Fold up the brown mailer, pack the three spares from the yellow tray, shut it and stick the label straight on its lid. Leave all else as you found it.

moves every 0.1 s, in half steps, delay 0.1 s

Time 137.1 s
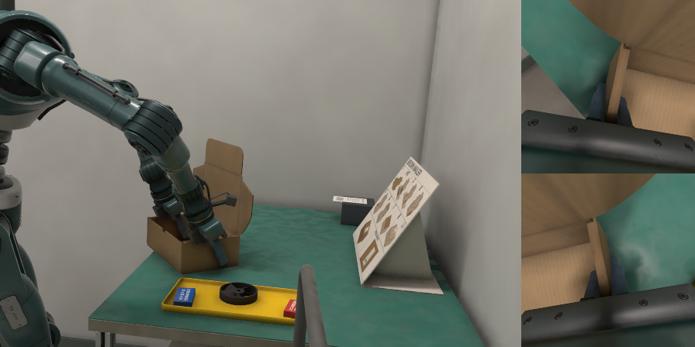C511 R485623568540589523550500413009e454533493 L457622617540589522550500413009e400528654

R539498527501516497500 L567500541503518496500e505492497
R539498527502516499500 L570500542503518496500e507492492
R533498523502516499500 L563500537501516497500
R526500518500514500500 L552500529501514497500
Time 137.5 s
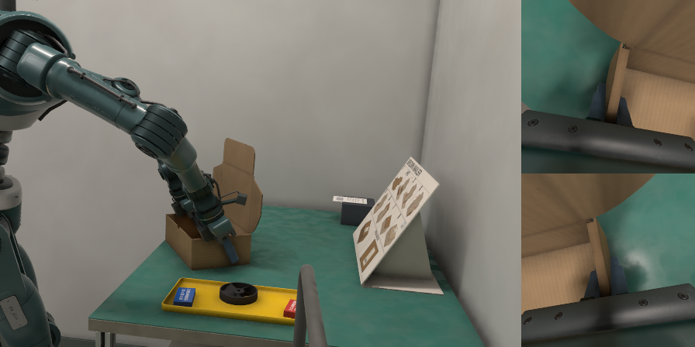C511 R493622574543588518538500408009e455535501 L471622626543589517538500407009e401527654

R515500510 L529500516
hold
hold
R500502500500500500500
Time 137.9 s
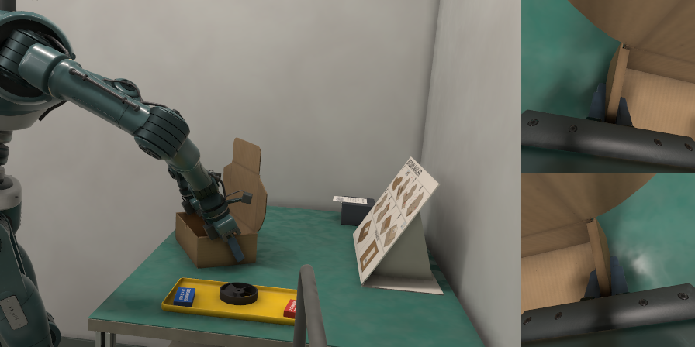C511 R495622575544588517536500407009e456535503 L475622628544589516535500406009e401527653

hold
R500500500500500500510 L500502500502500499510
L502500499
R499500498500500500513 L500500500500500500512
R498498501 L500498500
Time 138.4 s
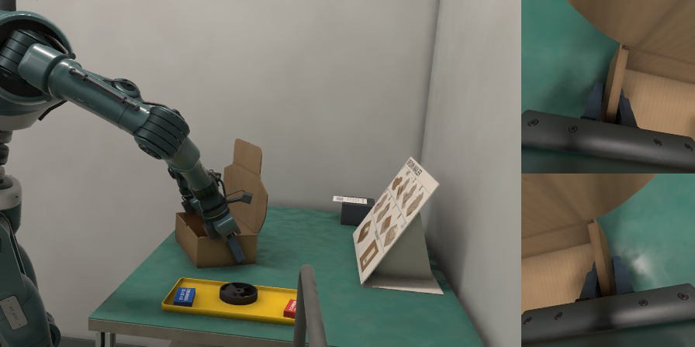C511 R495622575544588517536500407023e456535502 L475621628543589516535500406023e401527653

R496490500500500500506 L499492498502500499507
R486464494 L488468495
R471440488e503468467 L475444491e497452533
R462422484e503458460 L467426488499502498500e494438540
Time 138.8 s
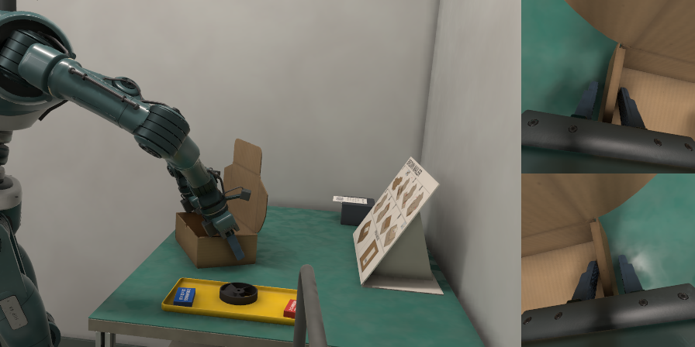C511 R492616574544588517536500407032e456531498 L473616627544588517535501406032e401522657

R460418476500502500514 L467420488497504499500e491436539
R480434454499504503500 L476428497497514499500
R503456433498504508520 L486444503498524496504
R517474421496506509500 L495460507497530495500
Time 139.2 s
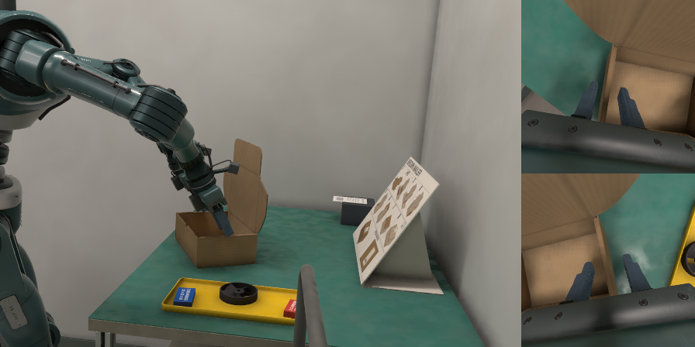C511 R487601566543589516534500406050e454522486 L467600626546588512527499404032e397509666

R523484420498506508521 L501470511497534495500
R525488419498508510500 L505476513496534493500
R518488415498510513516 L505476513496534493503
R499492414496514518500 L502480512495534496500
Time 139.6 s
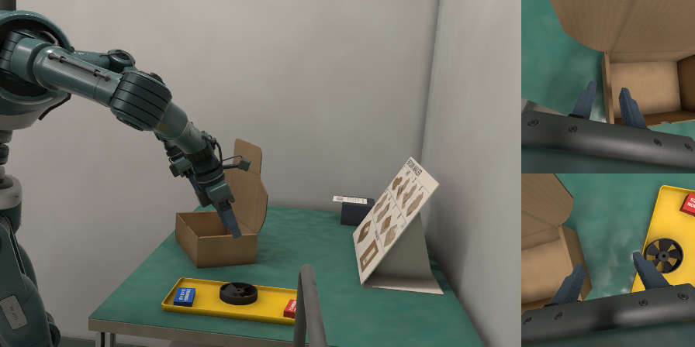C511 R491597548537592512529501404080e448517473 L467593628552585497502496400039e392504673

R477496415494518523500e481490476 L505478513495534496500e476488527
R457502428494520526500e474478464 L505478513496534493500e472498529
R443506440496520527500e485486485 L503478514496534493504e475498525
R437518445497520529500e474490473 L502478512497534495500e475500520
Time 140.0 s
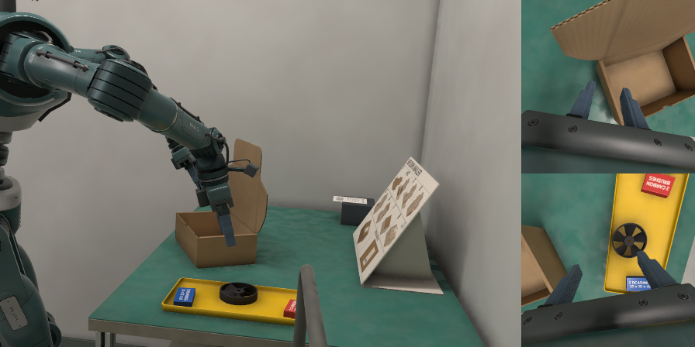C511 R485596530521598504515501401085e442512465 L468588631553583481475493403043e386502679

R436534448496520527500 L502478512497534495500e476512522
R443558453497516520500 L502478512498536492500e472518524
R453574464499510514500 L501480515498536492504e472530520
R468564474498506510500e498514501 L500480513496536493500
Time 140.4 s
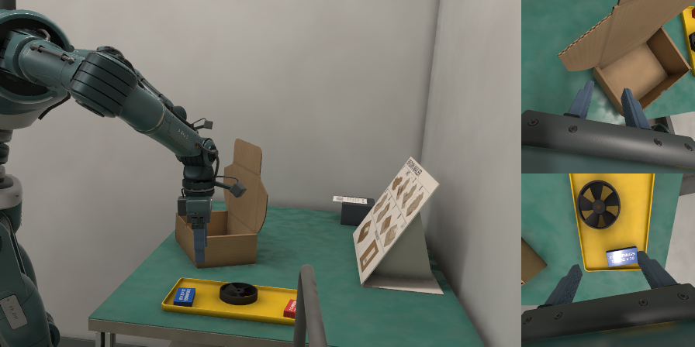C511 R472606520503600500502500400085e439513462 L468583634550579466451493413047e380506684

R482546483e502512504 L500478513496534493500
R489526492501500502500e501510502 L499480512497534495500
L502474512498536492504
L499480514496536493500
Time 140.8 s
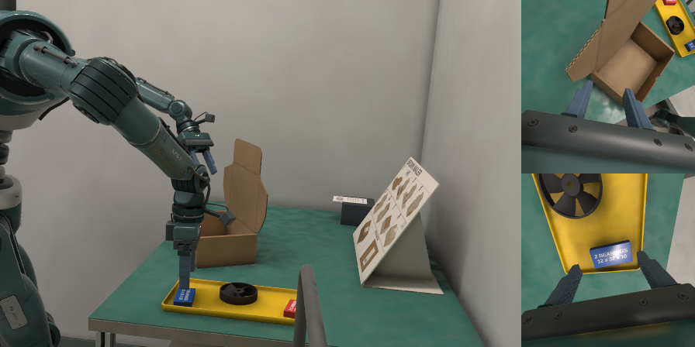C511 R468614517500600501500501400085e439515462 L468578637543576451430494429051e376514685

R500500500 L500478516496534493500
L500478513496534493500e515506490
L499478512496534493504e520502487
L499480512499532494500e519506485
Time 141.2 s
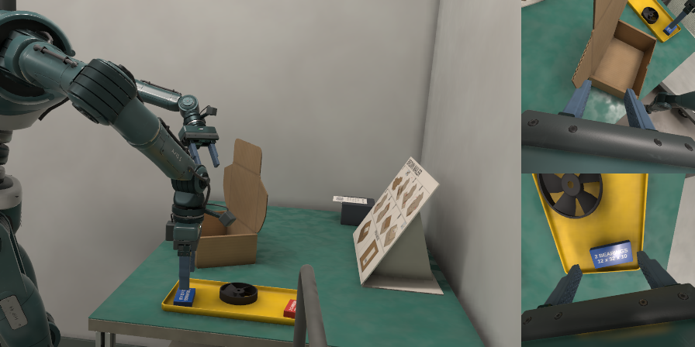C511 R468614516500600501500501400085e439515462 L468573640532572439413496451055e378517683

L498484513499528494500e517506486
L499490507498516496500
hold
hold
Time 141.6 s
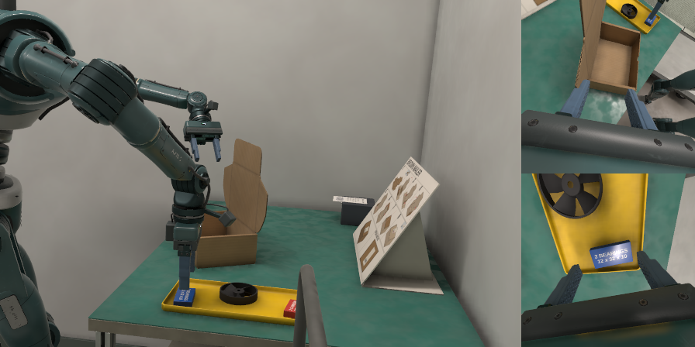C511 R468614516500600500500500400085e439515462 L468570642524570433406499466055e381517682

hold
hold
L500498500
hold
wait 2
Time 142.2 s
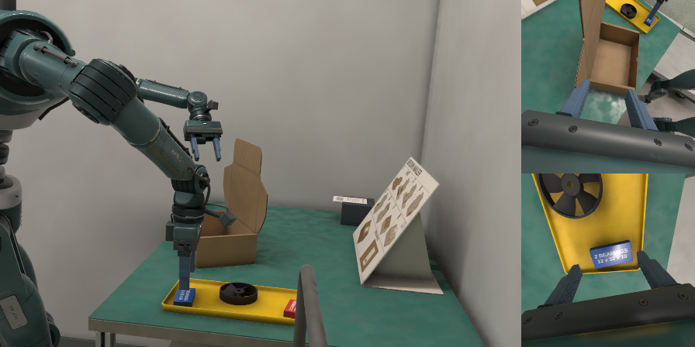C511 R468614516500600500500500400085e439515462 L468570642524571433406499465055e381517682

R503514501
R504528503500498500500
R503534501
R502534499
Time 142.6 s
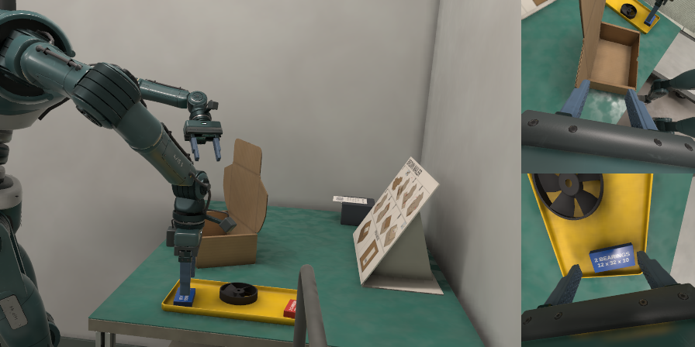C511 R469619517500600500501500400085e440517464 L468570642524571433406499465055e381517682

R500532500 L499500498
R501526502
R500514500 L500500500
R500504500
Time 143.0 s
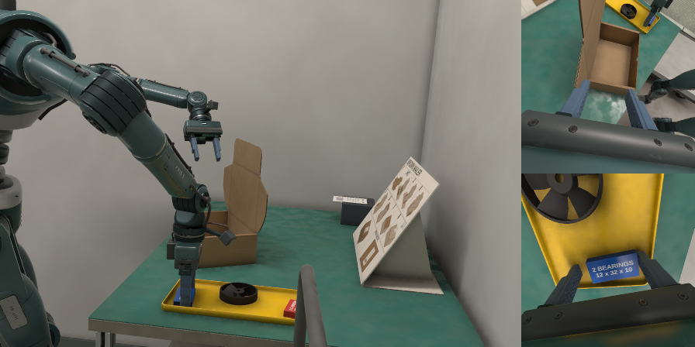C511 R469625517500600500501500400085e442520466 L468570642524571433406499465055e381517682

hold
R500500500500500500479
hold
hold
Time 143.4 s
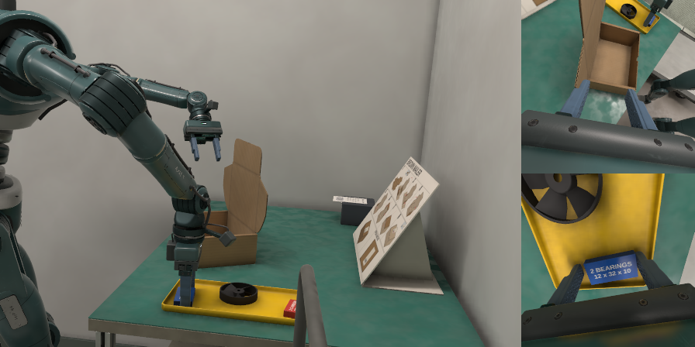C511 R469625517500600500501500400072e442520467 L468570642524571433406499465055e381517682

hold
hold
R500500500500500500491
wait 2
R500478500
R503454501
R512430509500496500500
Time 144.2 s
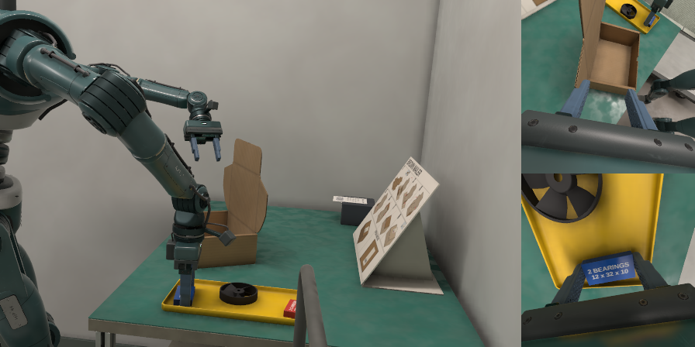C511 R469621517500600500501500400071e440518465 L468570642524571433406499465055e381517682

R522418520500492500500
R543428538500486500500
R562446553498480501500
R568456563498478501500
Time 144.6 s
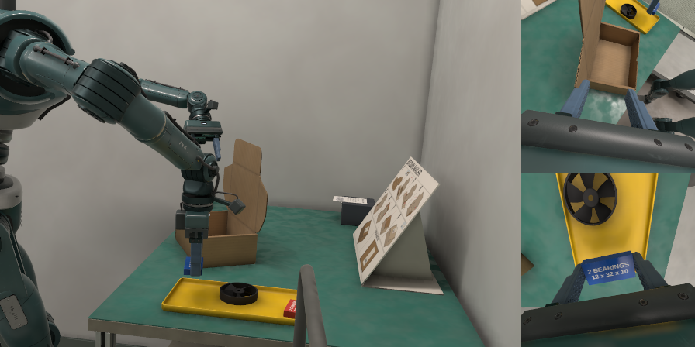C511 R476606523500600500510500400071e443515467 L468570642524571433406499465055e381517682

R565462570500478500500e547502559
R550468580500480500500e549496567
R532476589499482498500e544502569
R509488597501486497500e537508569
